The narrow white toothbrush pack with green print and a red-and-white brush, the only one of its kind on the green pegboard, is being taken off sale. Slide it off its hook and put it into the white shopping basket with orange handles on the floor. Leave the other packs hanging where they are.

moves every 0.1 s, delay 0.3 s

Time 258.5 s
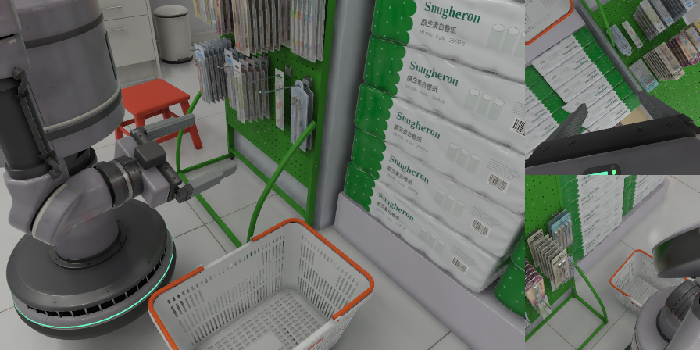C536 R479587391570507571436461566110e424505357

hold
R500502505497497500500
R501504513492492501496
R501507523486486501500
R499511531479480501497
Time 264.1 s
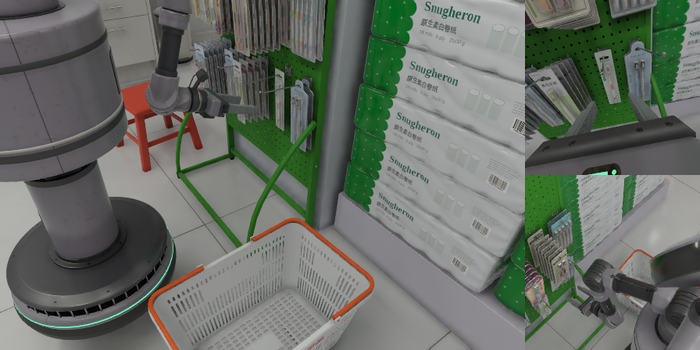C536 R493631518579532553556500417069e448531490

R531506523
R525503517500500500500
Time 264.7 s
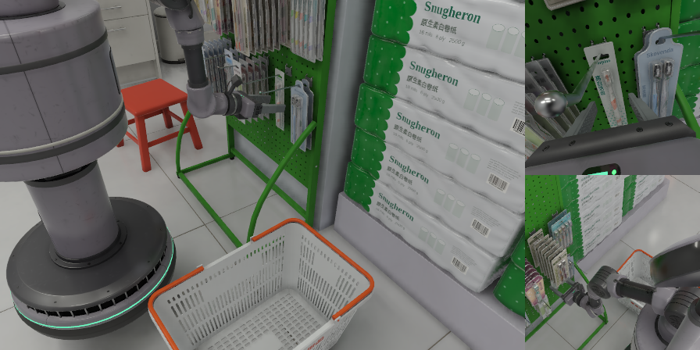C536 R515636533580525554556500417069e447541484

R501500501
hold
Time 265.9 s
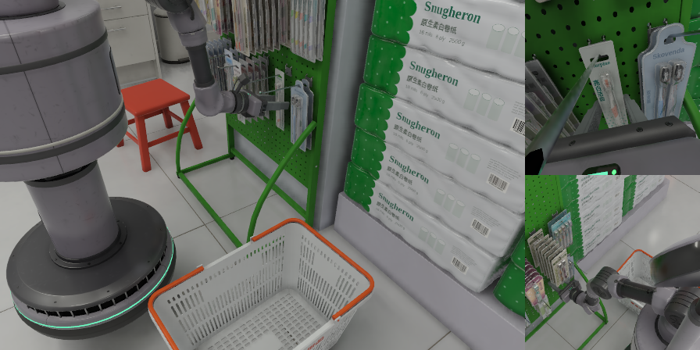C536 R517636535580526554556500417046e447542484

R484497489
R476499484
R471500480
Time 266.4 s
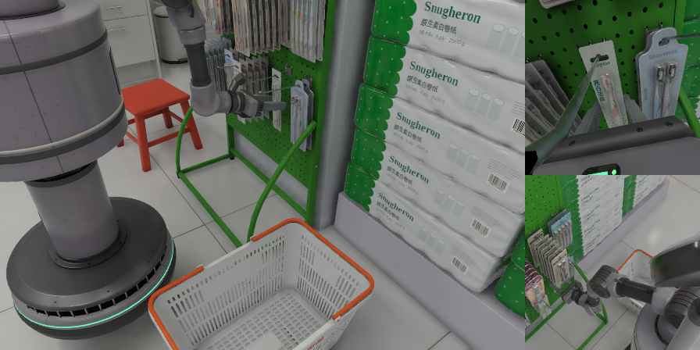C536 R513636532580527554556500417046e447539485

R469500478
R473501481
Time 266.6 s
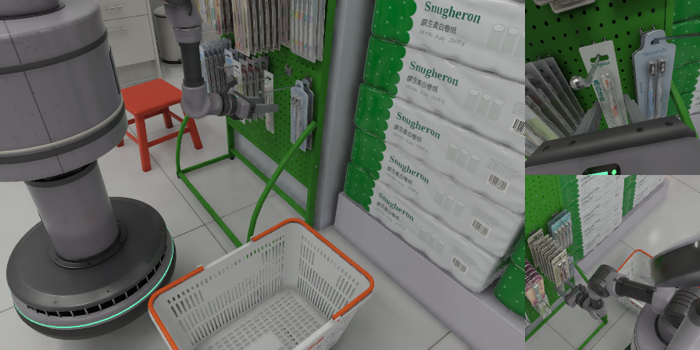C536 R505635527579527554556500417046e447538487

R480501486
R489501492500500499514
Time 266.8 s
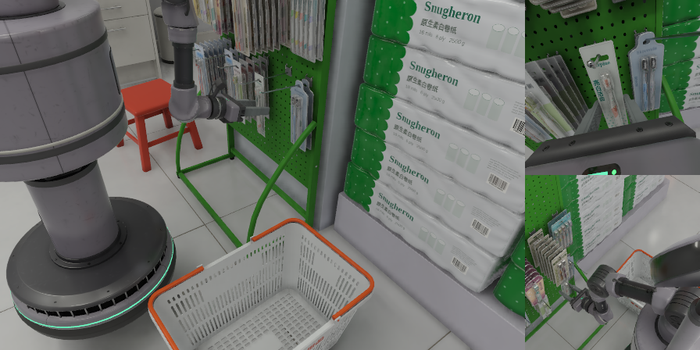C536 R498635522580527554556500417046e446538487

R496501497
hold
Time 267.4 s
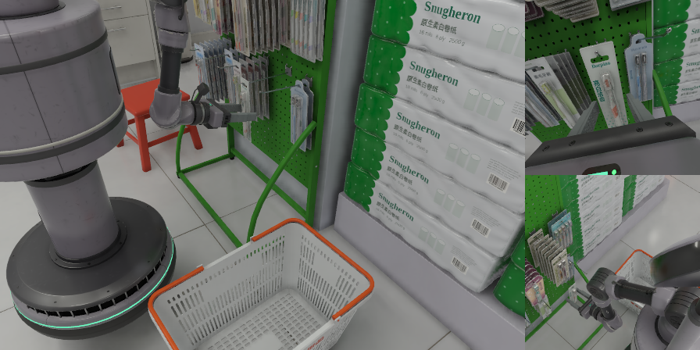C536 R490636517580526554556500417060e445539488

R500486499493500511500
R500483499490500514500
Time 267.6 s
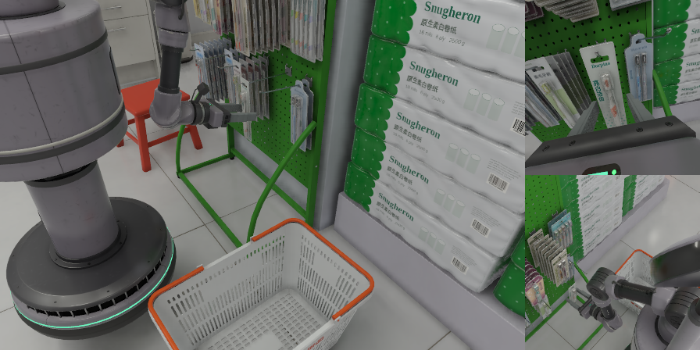C536 R490635517579528554556500417060e446536489

R500482499489500515500
R499482499489500515500
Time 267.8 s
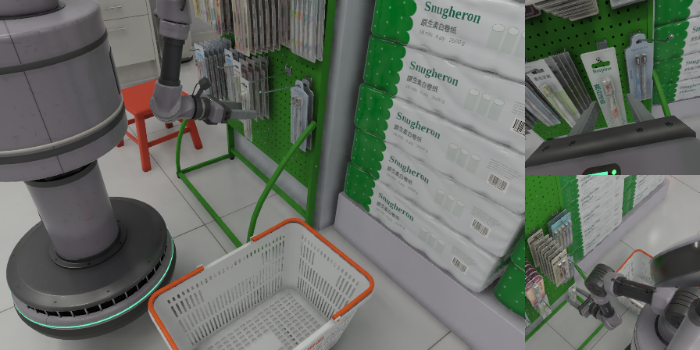C536 R490633516577536553556500417060e449527491

R498482499489500515500
R498482499489500516500
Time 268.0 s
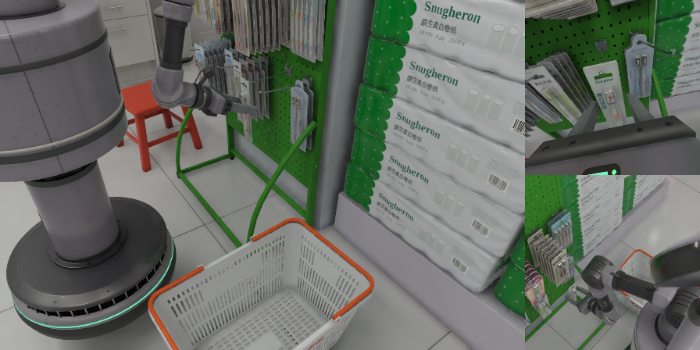C536 R490629516573548549556500417060e452515492

R498481499489500516500
R498481498490500516500
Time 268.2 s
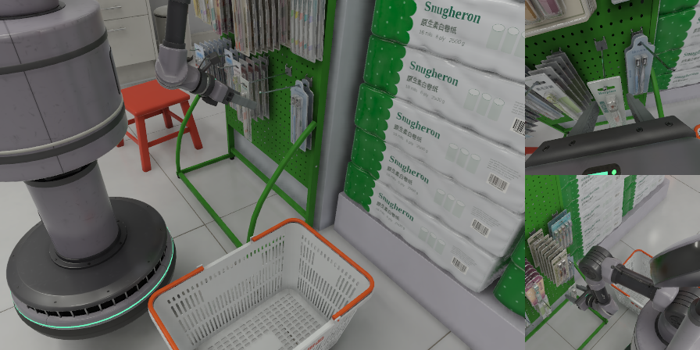C536 R490625516567559545556500417060e453503492

R498482498490500515500
R498485499491500512500
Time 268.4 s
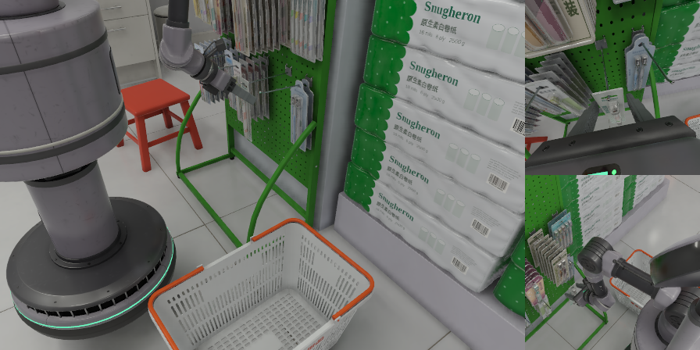C536 R489621516559570540556500417060e453491491

R498490499494500509500
R499494500496500506500
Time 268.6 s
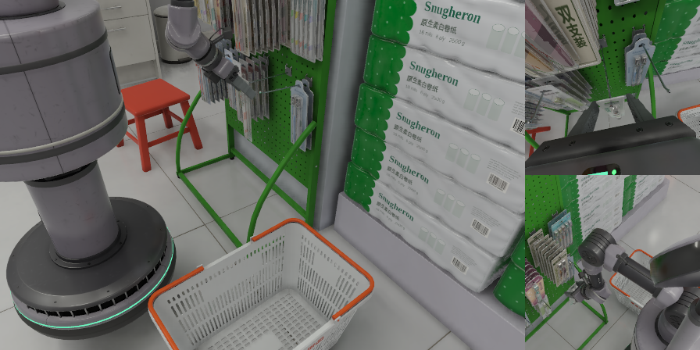C536 R489617515551579535556500417060e452481489

R500497500
R500498500
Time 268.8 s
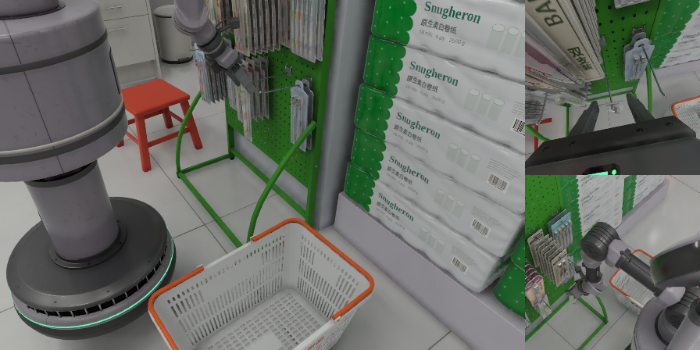C536 R488614515545584530556500417060e451476488

hold
hold
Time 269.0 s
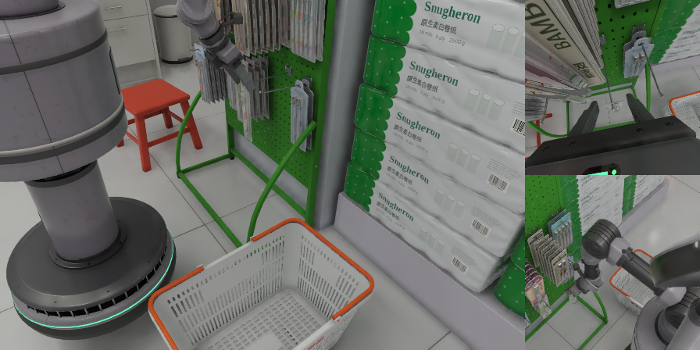C536 R488613515542586528556500417060e451475488

hold
R500500500500500500483
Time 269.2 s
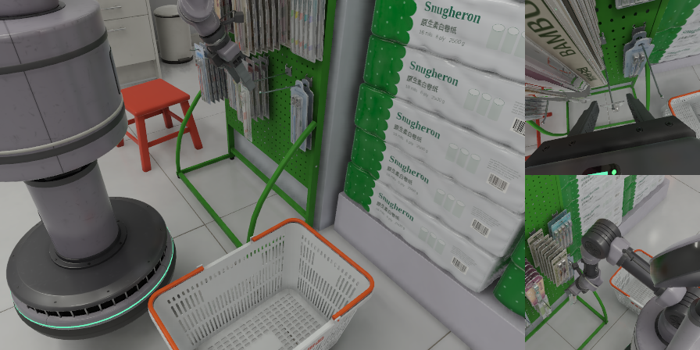C536 R488612515541587528556500417060e451474488

hold
hold
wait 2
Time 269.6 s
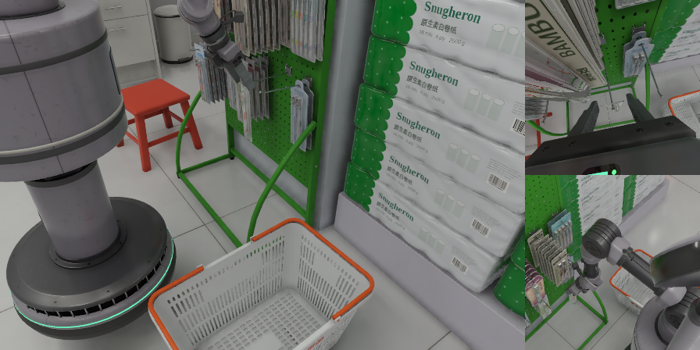C536 R488612515541587528556500417060e451474488

hold
R500499500
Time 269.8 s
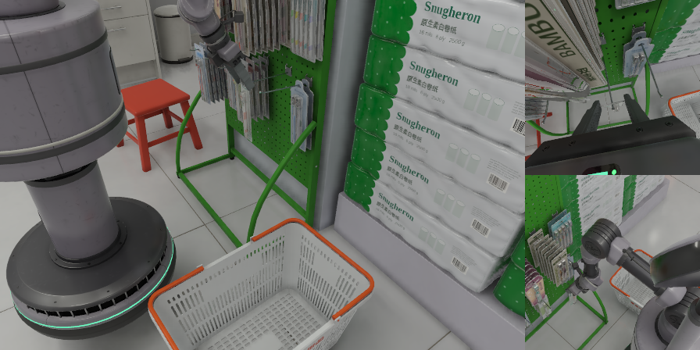C536 R488612515541587528556500417047e451474488

R499497500
R498496499
R498497499
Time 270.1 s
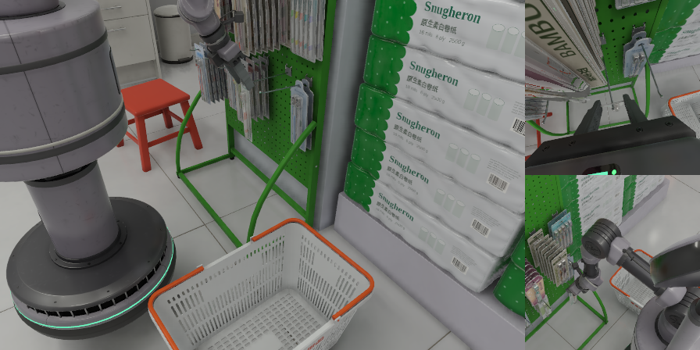C536 R488612515541587528556500417047e451474488

R498497498
R497497498
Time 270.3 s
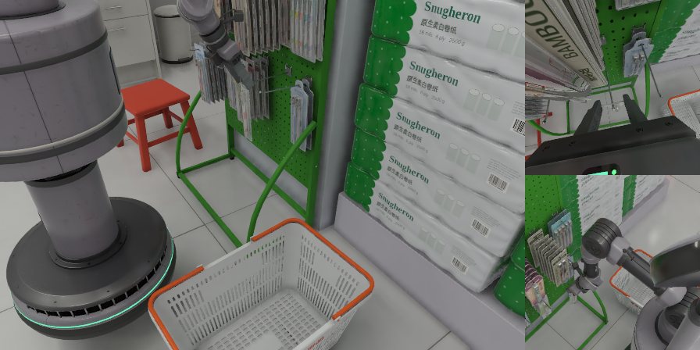C536 R488611514541587528556500417047e451473488

R495497497
R494499496
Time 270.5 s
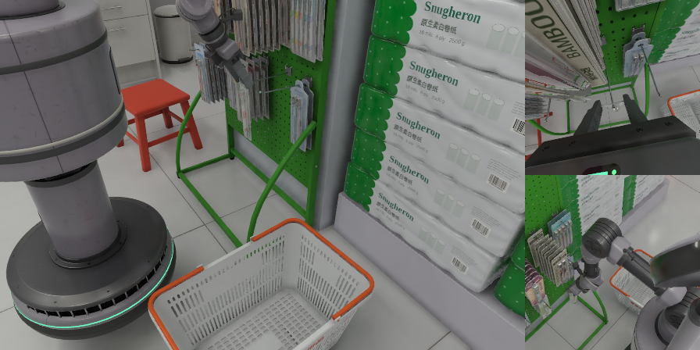C536 R487611514541587528556500417047e450473487

R491500494
R487500491
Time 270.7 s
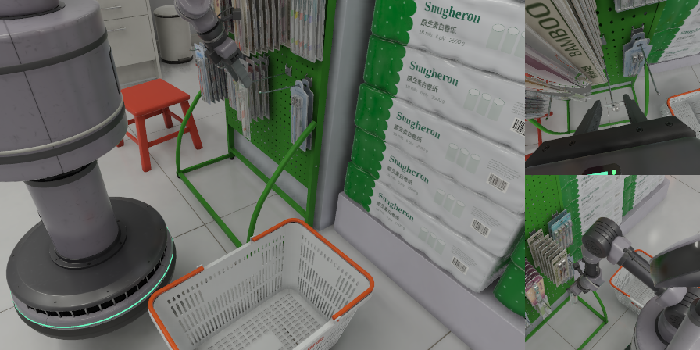C536 R486610513541587528556500417047e450472487

R489499492
R495499496
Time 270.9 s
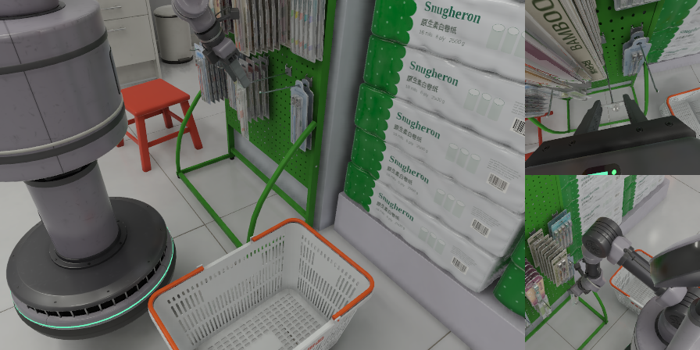C536 R484610512541587528556500417047e450472487

R499500499
hold
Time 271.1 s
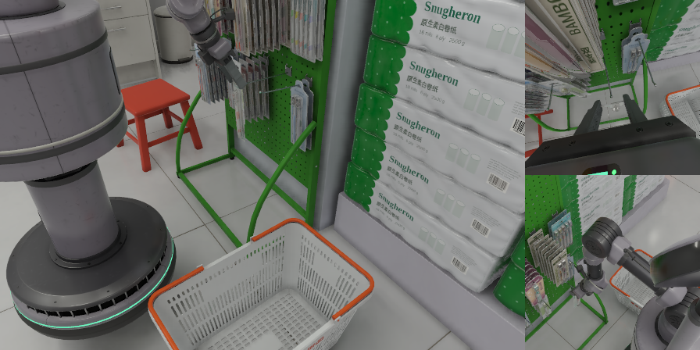C536 R482610510541586528556500417047e450471488

hold
R501503490499501501500
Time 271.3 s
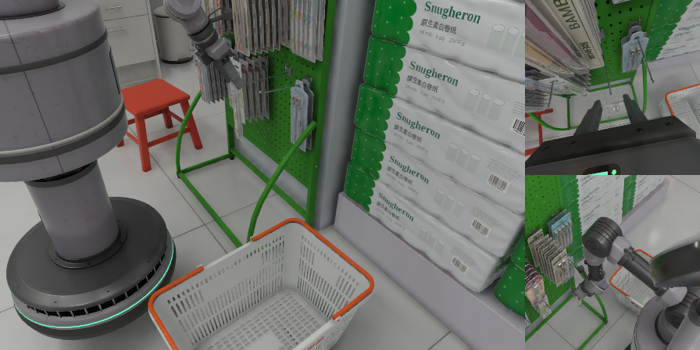C536 R481610510541587528556500417047e450471488

R501506478499503502500
R501509466498506503500
R501512456497508504500
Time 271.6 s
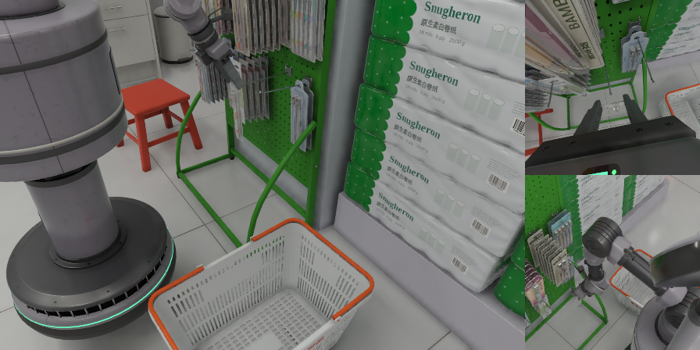C536 R482610508541587527556500417047e450471487

R502513450497510504500
R503512448497510503500
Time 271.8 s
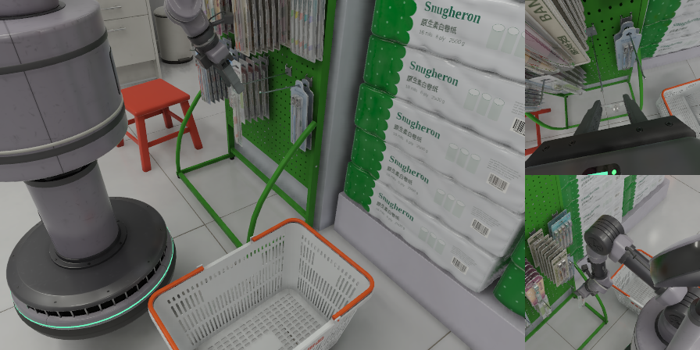C536 R482612501540588525552500415047e453472483

R503512447497510503500
R505512448497511502500
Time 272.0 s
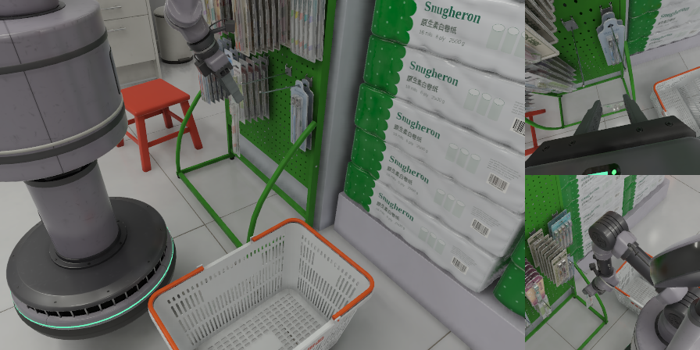C536 R482615490539590521546501411047e458474478

R507511448498512501500
R508511448498511499500
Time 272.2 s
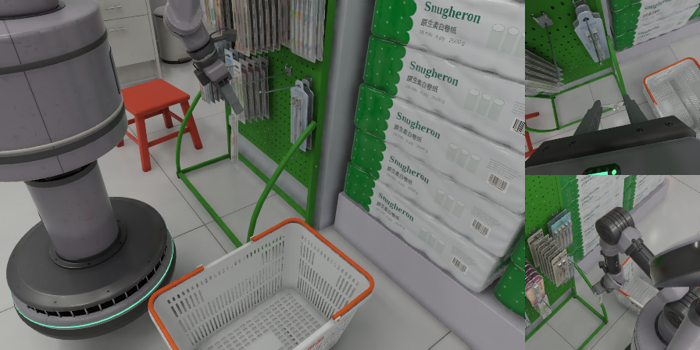C536 R483617482538591517541500409047e460475474

R510512448498511498500
R511513449498511498500
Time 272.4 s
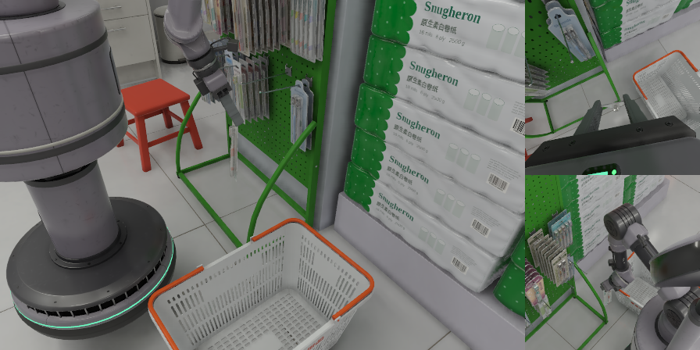C536 R484620467538592512531500405047e467479462

R511514449498511497500
R510515449497511496500
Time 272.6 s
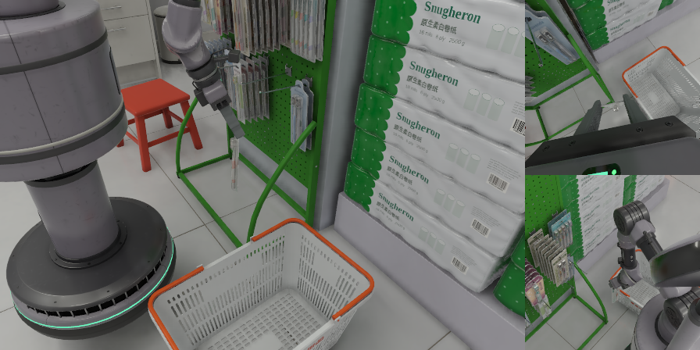C536 R486623456540591508524498403047e470482452

R508516449497512497500
R507518450497512497500
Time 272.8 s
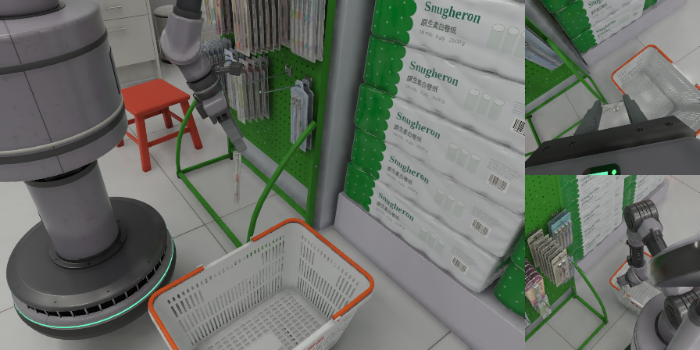C536 R488626444542591504516497401047e473486443

R504521451497512498500
R501524452497512499500
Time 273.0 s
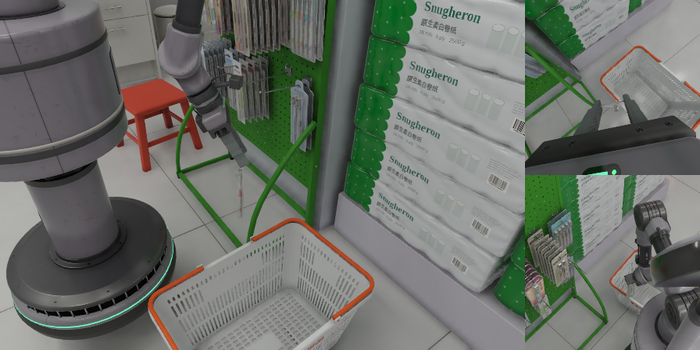C536 R490629436544590500510496401047e473488438

R497527454498512500500
R493530457500513501500
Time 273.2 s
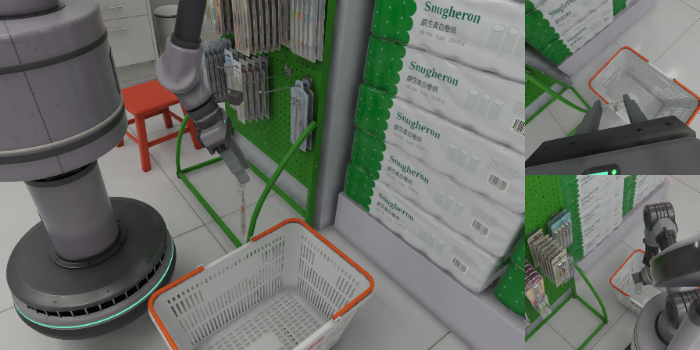C536 R491634422545589494498494400047e474495425

R490533460501513502500
R487536463503513503500
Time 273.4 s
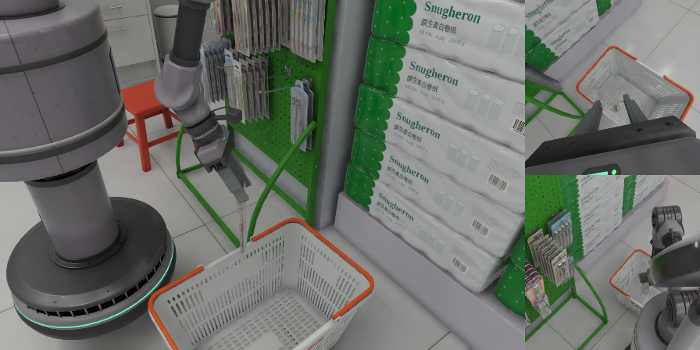C536 R490640412545589489490493401047e473501417

R484538466504513504500
R483538469504512504500
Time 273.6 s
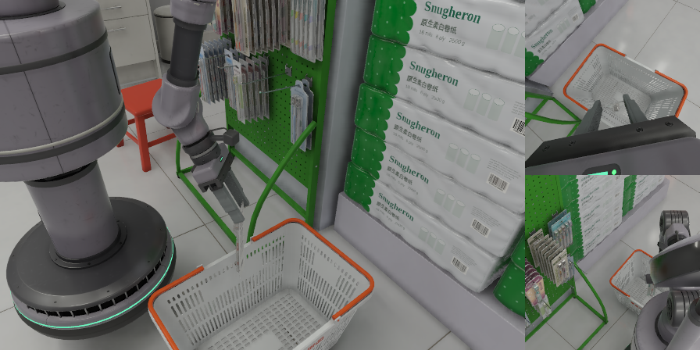C536 R488648403542590486480494402047e470508409

R483539471504512504500
R483541473503512504500
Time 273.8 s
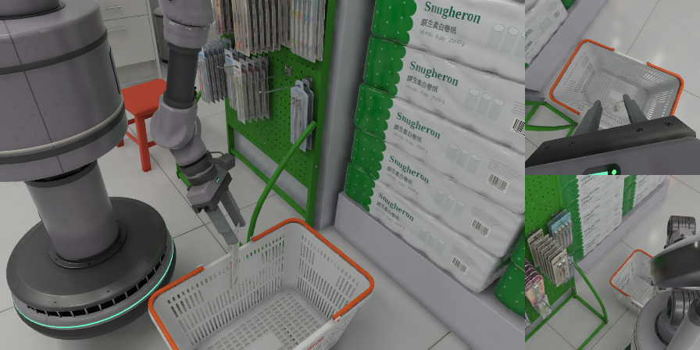C536 R484656396538591485471497404047e467515402

R485543476502512503500
R487544479501511502500
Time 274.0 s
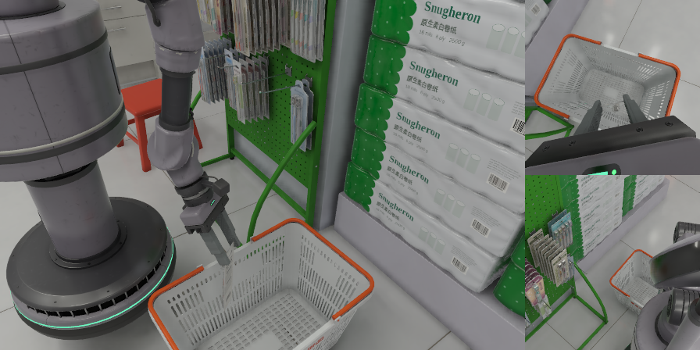C536 R481665389534593485462499407047e463522396

R490541484500509501500
R493536490499507500500
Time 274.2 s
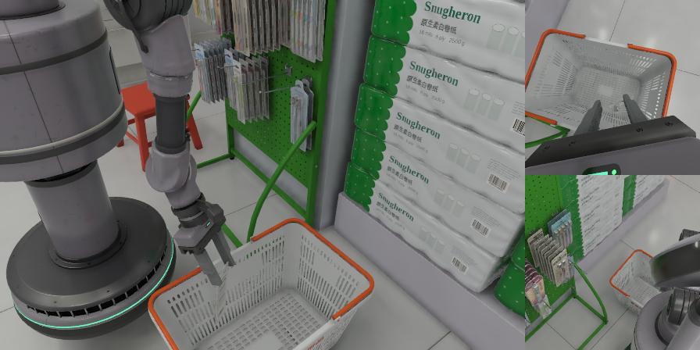C536 R477675384531594484454500411047e458531393

R497527495
R500518499
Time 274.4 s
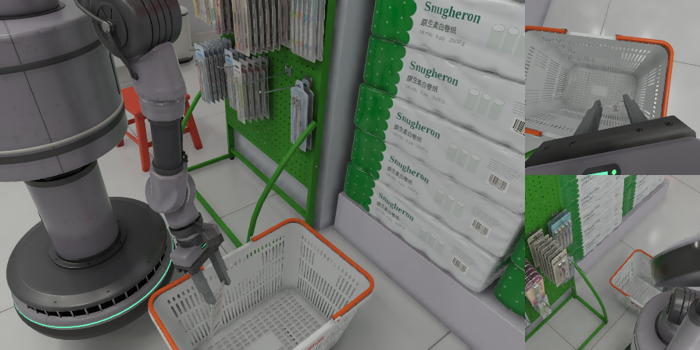C536 R475684380529594483448500415047e453540393

R500509500
hold
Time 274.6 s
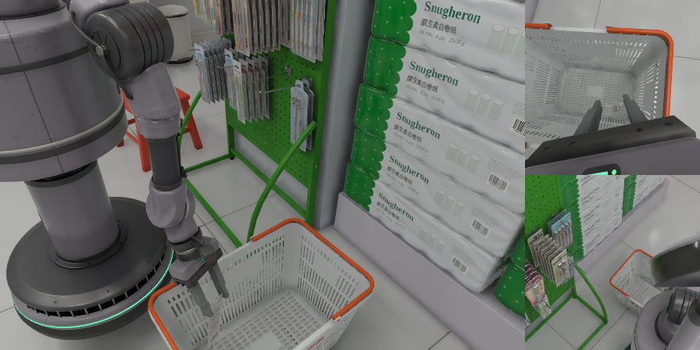C536 R474691379528594481445500416047e449547395

hold
hold
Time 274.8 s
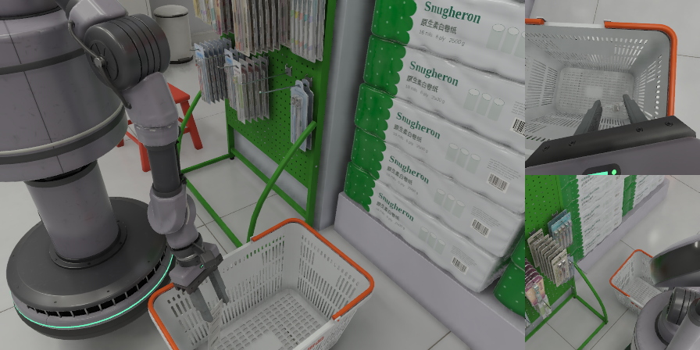C536 R474693378528594481445500416047e448550396

R501500500500500500521
hold
hold
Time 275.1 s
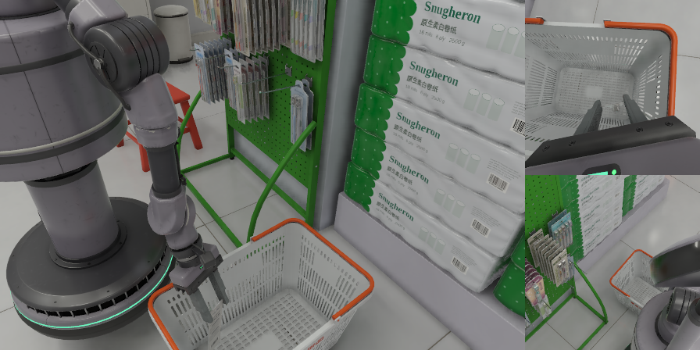C536 R474693378528594481445500416047e448550396

hold
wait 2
R499499501
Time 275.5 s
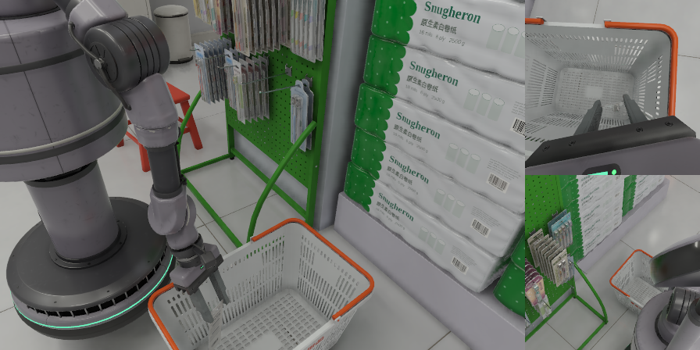C536 R474693378528594481445500416063e448550396

R498491501
R497481502
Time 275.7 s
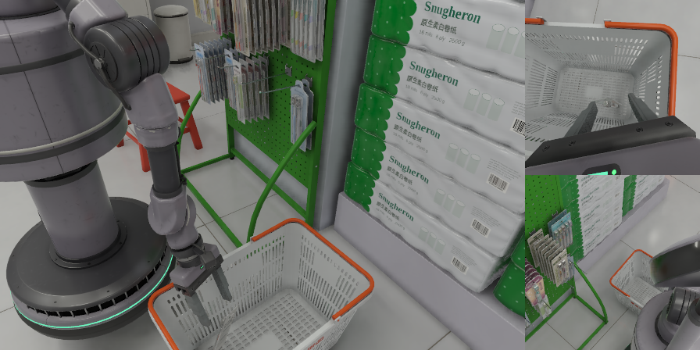C536 R474693378528594481445500416068e448550396

R495468503
R493458504
